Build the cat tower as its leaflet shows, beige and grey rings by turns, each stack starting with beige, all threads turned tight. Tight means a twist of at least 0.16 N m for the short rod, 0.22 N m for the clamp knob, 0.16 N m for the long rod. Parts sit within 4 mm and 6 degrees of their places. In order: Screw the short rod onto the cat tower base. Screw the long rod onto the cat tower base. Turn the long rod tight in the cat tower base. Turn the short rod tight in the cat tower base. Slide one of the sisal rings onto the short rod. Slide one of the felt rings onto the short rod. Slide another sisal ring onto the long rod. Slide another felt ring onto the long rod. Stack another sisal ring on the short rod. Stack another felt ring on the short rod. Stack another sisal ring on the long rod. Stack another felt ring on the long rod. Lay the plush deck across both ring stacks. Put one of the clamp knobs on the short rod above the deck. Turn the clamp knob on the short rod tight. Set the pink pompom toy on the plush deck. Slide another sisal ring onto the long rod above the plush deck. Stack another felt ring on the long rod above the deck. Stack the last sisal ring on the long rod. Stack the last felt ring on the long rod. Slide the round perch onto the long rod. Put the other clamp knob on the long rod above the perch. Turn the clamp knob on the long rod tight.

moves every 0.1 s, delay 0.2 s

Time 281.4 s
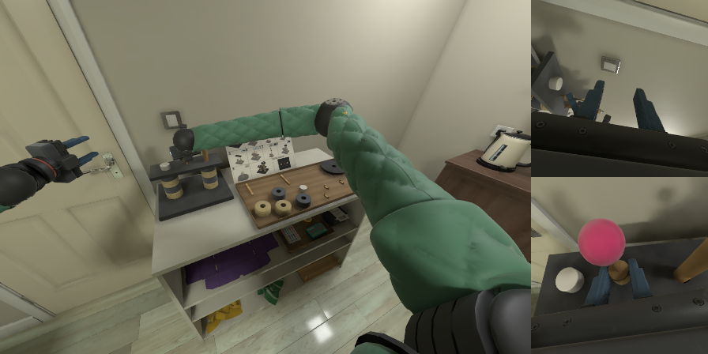C535 R408598435457564564583500556027e556539389 L360560385506500600500400500044e312579214 E478534

R502507499e491507501
R502504499e491505501
Re493503500
hold
hold
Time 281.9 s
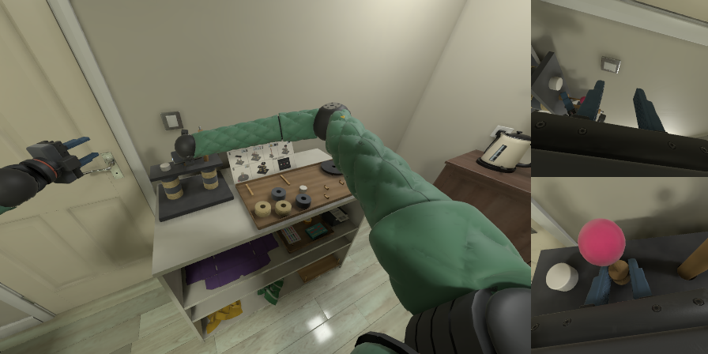C535 R408604435457564564583500556027e556541389 L360561385506500600500400500044e312580214 E478534

R501500499499501500520
hold
R501500499500500500500
hold
R503497499
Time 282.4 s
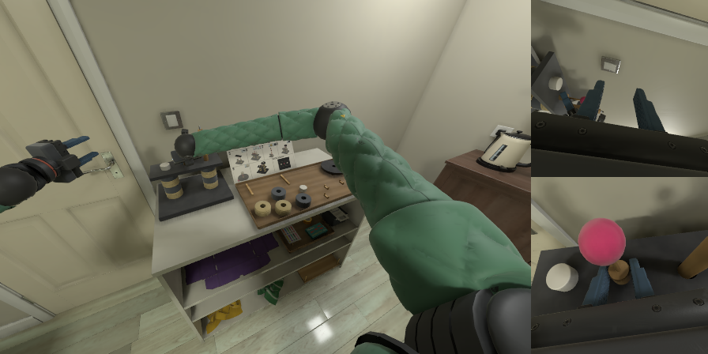C535 R408603435458564564583500555047e555540389 L360560385506500600500400500044e312580214 E478534

R506495493
R511493486500500500540
R521492476500499500500
R531491470500498500500e524495499
R541494472500497500500
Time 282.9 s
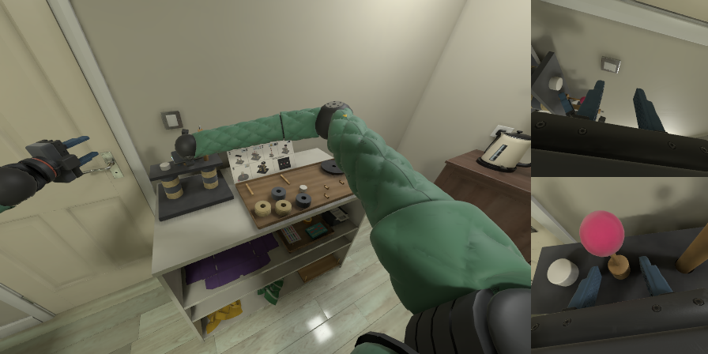C535 R410602432458564564583500556068e558540389 L360560385506500600500400500044e312579214 E478534

R548498477499495499500
R551504482499493499500e549503494
R552506485499492499500e551502491
R552509486499492499500e552505489
R550511486499493499500e550509488
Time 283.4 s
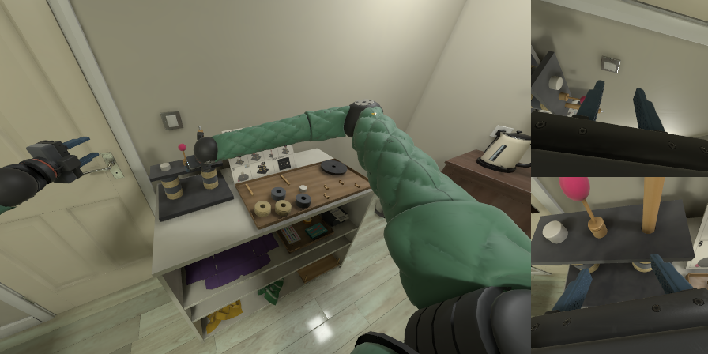C535 R431601420453565560579499561087e580538387 L360560385506500600500400500044e312580214 E478534

R549513487499493500500e547511486
R549517487499493500500e547511484
R549520487499492500500e547512481
R548522486499492499500e544512480
R546523487499492499500e541512479
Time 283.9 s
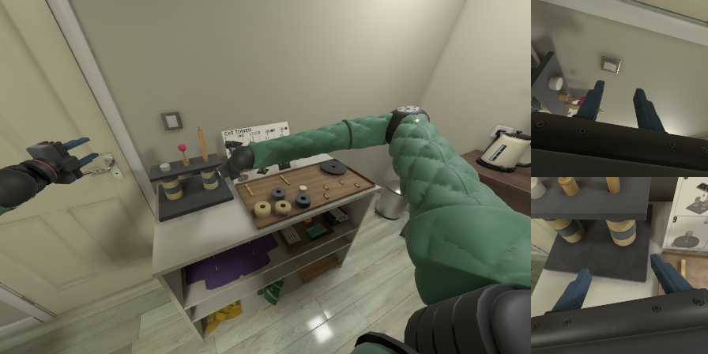C535 R456608412446566553570500572087e609542379 L360561385506500600500400500044e311580214 E478534

R545522487500493500500e542512477
R546525487500493500500e541513475
R546526487499493500500e539510474
R540523488499493500500e531507477
R535521490500494500500e526504480
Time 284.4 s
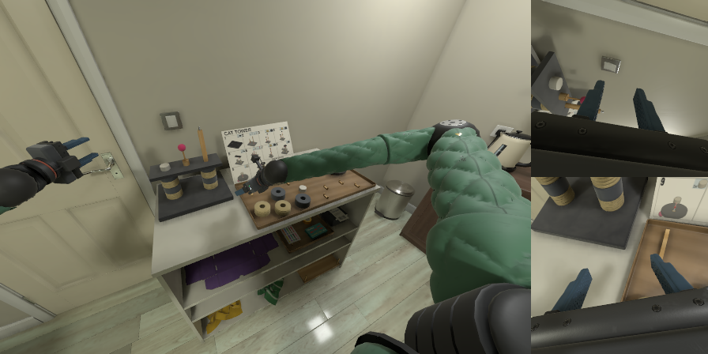C535 R481620406440567544559499581087e634548366 L359560385506500600500400500044e311580214 E478534

R526515492500495500500e516503486
R517509495
R508504497
hold
hold
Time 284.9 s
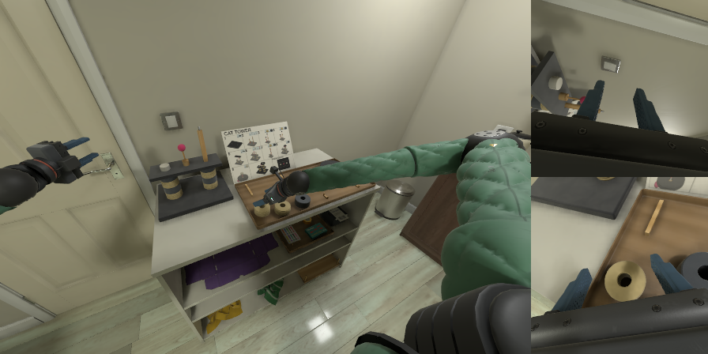C535 R497631401436567538551500586087e649551354 L359560386506500600500400500044e311580214 E478534

hold
hold
hold
R499499499
hold
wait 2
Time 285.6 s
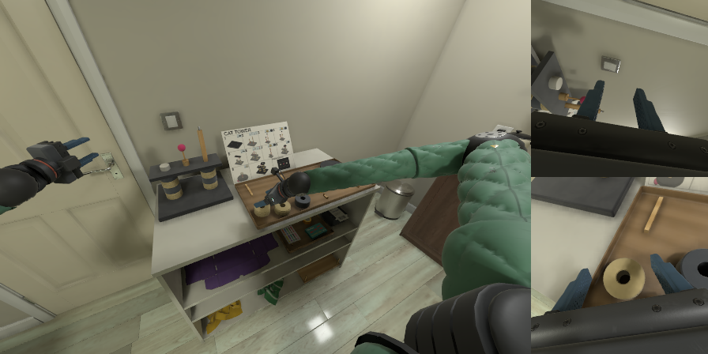C535 R497631401436567538551500586087e648551355 L359560386506500600500400500044e311580214 E478534

R500504499
R499511499
R498519500
R498522500
R498519500
R499512500e491504508
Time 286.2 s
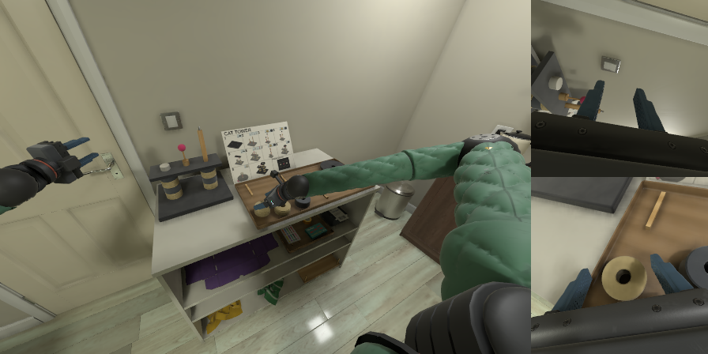C535 R496636401436567538551500586087e647554356 L359560386506500600500400500044e311580214 E478534

R500505499e494499506
Re494499505
hold
R500499499500499500460
R501499499500499500460
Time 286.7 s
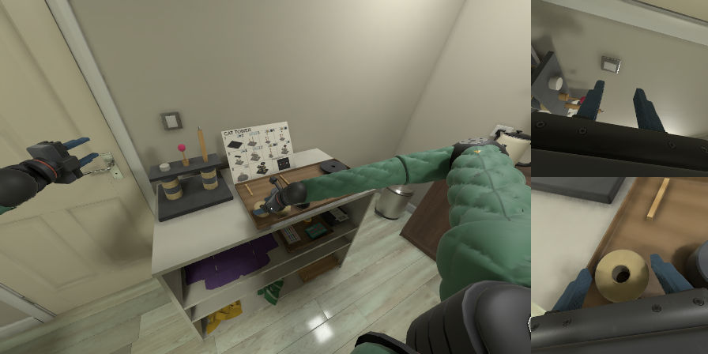C535 R496642401436567538551500586087e645557357 L359560386506500600500400500044e311580214 E478534

R501499500500500500460
R501499499500500500460
R500498499500500500490
R500498499500500500490
R500497499500500500490
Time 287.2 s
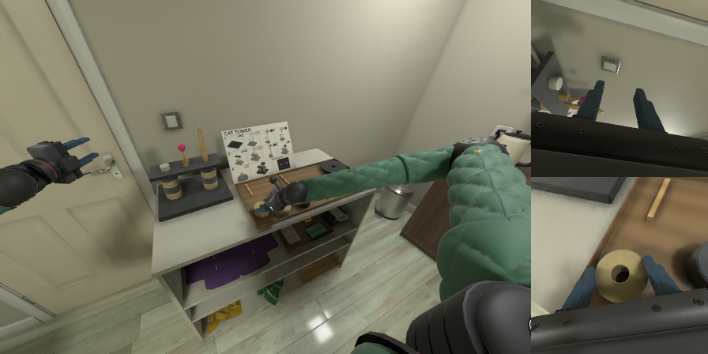C535 R496642402436567537550500586068e645556357 L359560386506500600500400500044e311580214 E478534

R501491499
R500482499
R496468501500501500500
R491456503e491479506
R483451507500502500500e483476512
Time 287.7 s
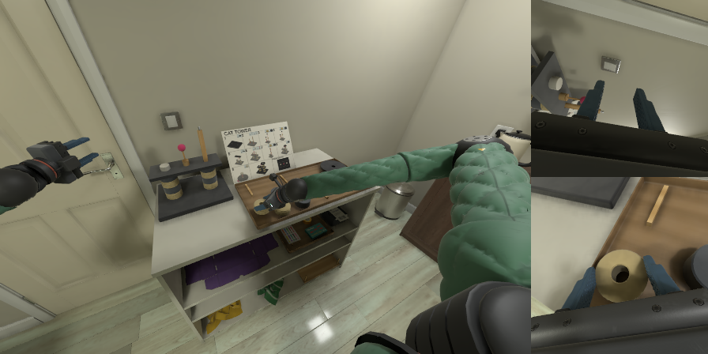C535 R495637402436567538551500586068e646555357 L359560386506500600500400500044e311580214 E478534

R475452511500504500500e476476518
R471454512500504500500e473478520
R471454512501504500500e472478519
R472454512501504500500e471477518
R472453511500504500500e471475517
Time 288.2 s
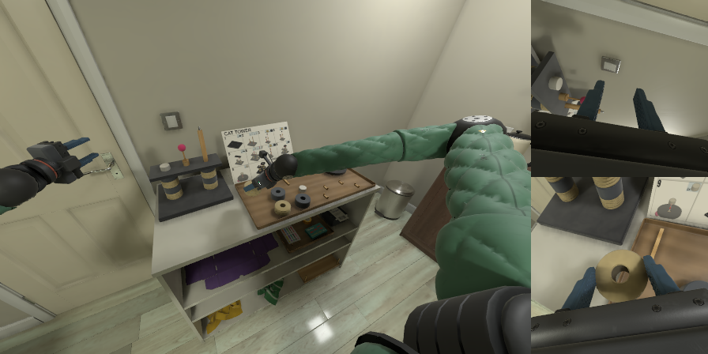C535 R483610408438567541556500583068e637541363 L359560386506500600500400500044e311580214 E478534

R472453511500504500500e470474516
R472454512500504500500e469475515
R472455513500504500500e466478515
R472455514501504500500e465478514
R472456515501504500500e465476512
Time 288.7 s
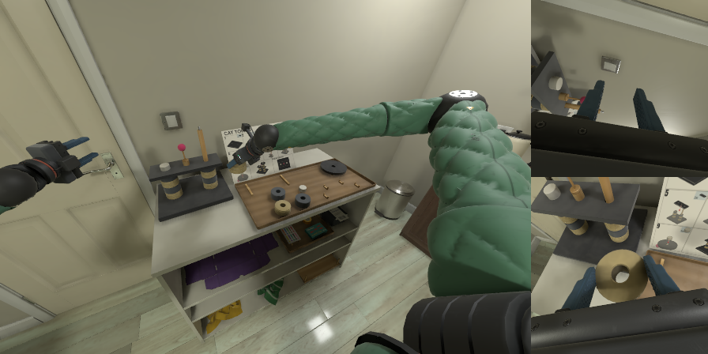C535 R469589414441567545561500579068e626530369 L359560385506500600500400500044e311580214 E478534

R471456515500504500500e463475511
R470456516500504500500e462477511
R470459518501504500500e460481511
R469463522501504501500e458483510
R467466526500505501500e455484510
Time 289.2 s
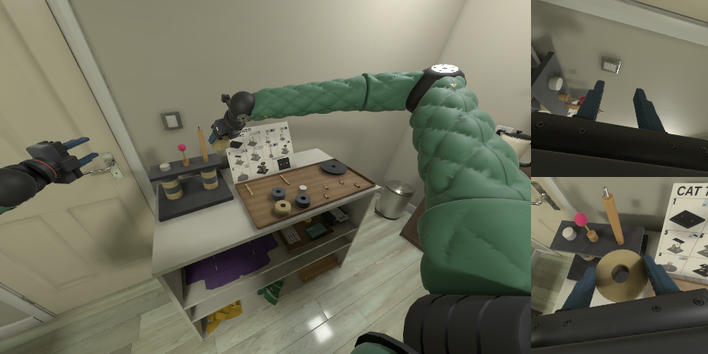C535 R453567422445568549567500575068e609517374 L359560385506500600500400500044e311580214 E478534

R466473531500505501500e452489511
R467481533501504500500e452496512
R470488534501503500500e454502512
R475493531501503501500e458503510
R485501519
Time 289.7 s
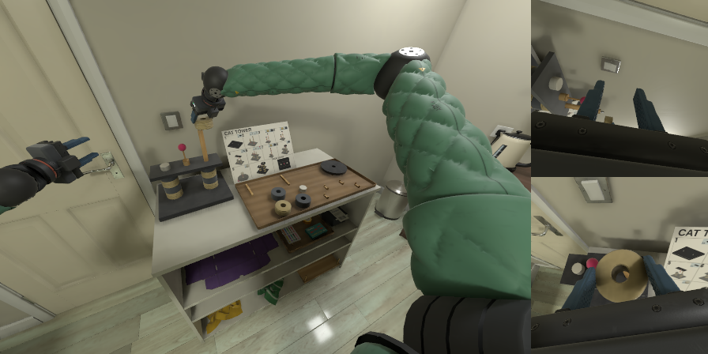C535 R433552440449568554572500569068e584508379 L360560385506500600500400500044e312580214 E478534

R496507507
R502506501
hold
hold
R501499499
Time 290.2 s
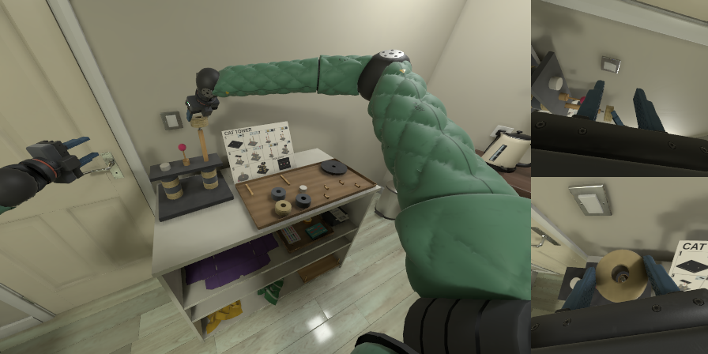C535 R428555445450567555574500568068e579509380 L360560385506500600500400500044e312580214 E478534

hold
hold
hold
hold
R503498499
R504498499
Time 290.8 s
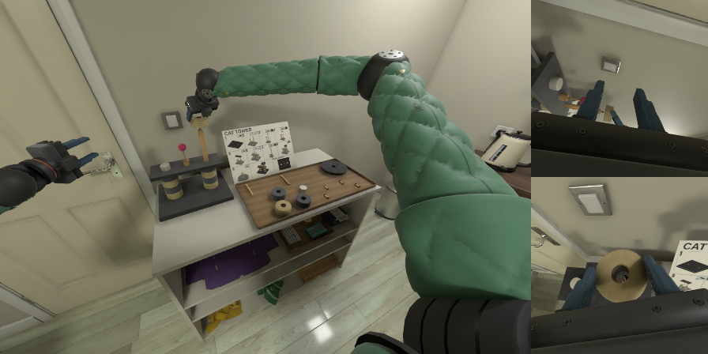C535 R428555445450567555574500568068e579509380 L360560385506500600500400500044e312580214 E478534

hold
hold
hold
R498502500
R496507500
R497511500
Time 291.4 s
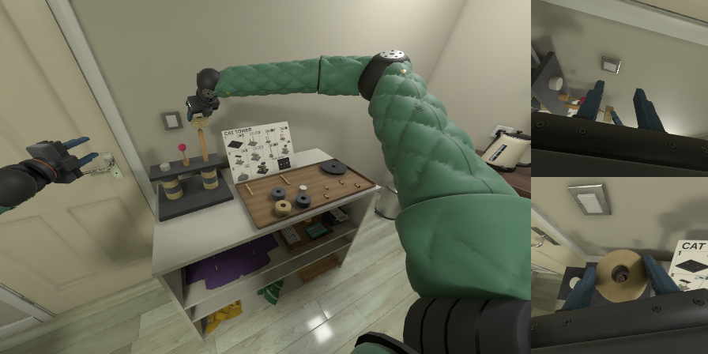C535 R429555445450567555574500568068e579509380 L360560385506500600500400500044e312580214 E478534

R501513500
R502517499
R503525499e491513506
R502536499
R502546499
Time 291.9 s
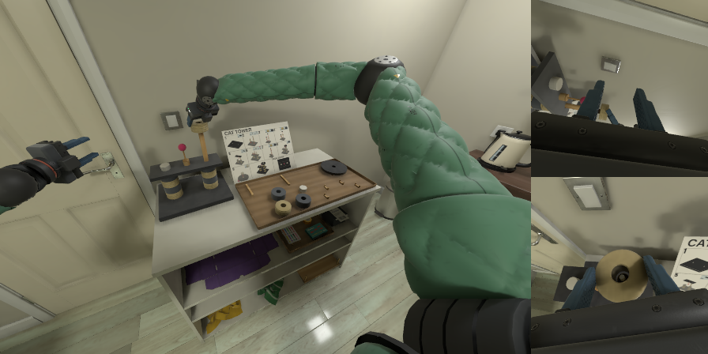C535 R427563446450567555574500568068e578513382 L360560385506500600500400500044e312580214 E478534

R501552499e488530510
R501551499e487528509
R501542499500500500500e490524507
R503535498e491522506
R502523498
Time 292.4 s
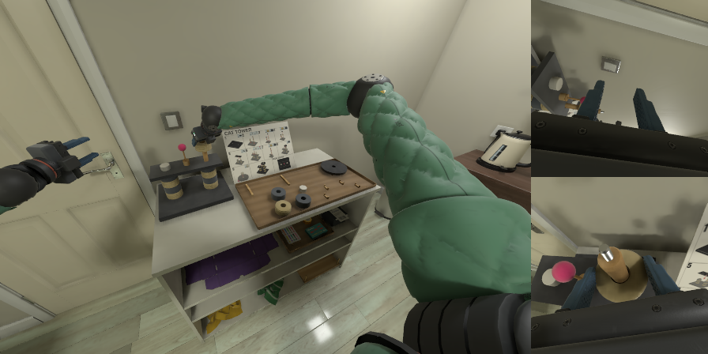C535 R427586446450567555574500568068e576523385 L360560385506500600500400500044e312580214 E478534

R502514499
R501506500
hold
R501498499
hold
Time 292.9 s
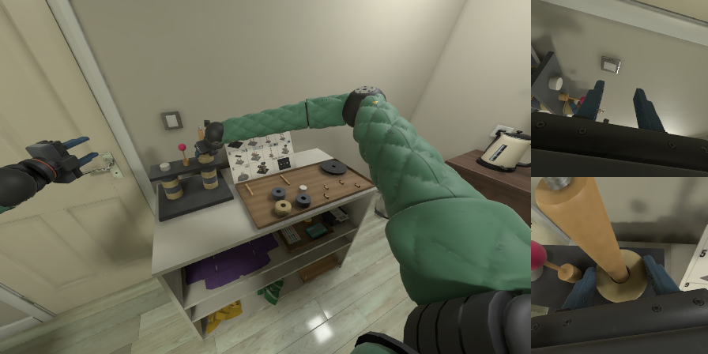C535 R427598446450567555574500568068e575530386 L360560385506500600500400500044e312580214 E478534

R502498499
hold
R502498499500500500518
hold
hold
hold
